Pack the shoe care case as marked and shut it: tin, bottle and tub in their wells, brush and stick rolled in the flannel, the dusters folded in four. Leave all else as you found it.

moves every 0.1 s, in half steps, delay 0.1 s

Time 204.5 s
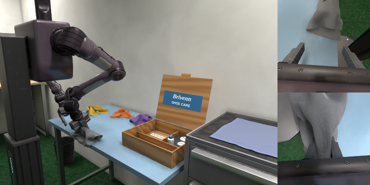C512 R421624531528591529563460566026e469526520 L389618564553567449431500428090e309509606

R501502497
hold
hold
R502498499
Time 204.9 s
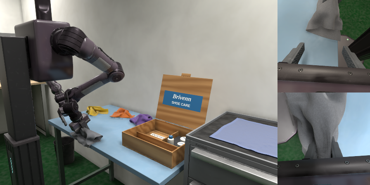C512 R422625531529590531562457565026e467527520 L389618564553567449431500428090e309509606

R506498504
R509498507
R510498509
R513498510
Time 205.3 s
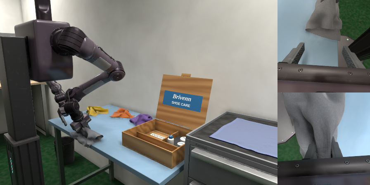C512 R423625533529590531562457565026e469525520 L389618564553567449431500428090e309509606

R513498512e517488495
R513498512e521492489
R513498512e520494490
R515498511500498500500e516488496
